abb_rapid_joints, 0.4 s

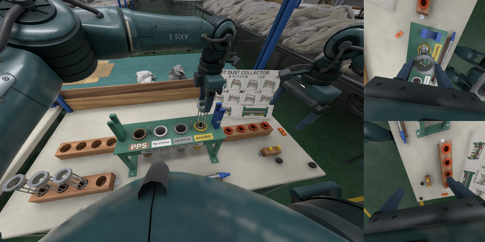R joints 89 89 -75 118 -83 102 -60, 338 -408 329, -1 0 -100, 100 0 -1, 110. L joints 110 -15 -102 63 -65 85 -16, 428 -150 333, 0 0 -100, -100 0 0, 54. Torso joints 431. Base. Head -10 48. Camera 107 -13 617, 66 -11 -75, -17 -99 0
T_ROB_R: MoveAbsJ [88.8,88.7,-74.9,118.1,-83.0,102.5,-59.7], vmax, fine, tool0;
T_ROB_R: g_MoveTo 110.0;
T_ROB_L: MoveAbsJ [109.9,-14.7,-102.2,62.5,-64.8,84.6,-16.1], vmax, fine, tool0;
T_ROB_L: g_MoveTo 54.0;
Set_torso [431.3];
Set_base [0.0,0.0,0.0];
Set_head [-9.6,48.2];

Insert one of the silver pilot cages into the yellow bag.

T_ROB_L: MoveAbsJ [103.1,-15.5,-108.4,64.6,-68.4,76.6,-14.6], vmax, fine, tool0;
T_ROB_L: g_MoveTo 48.5;
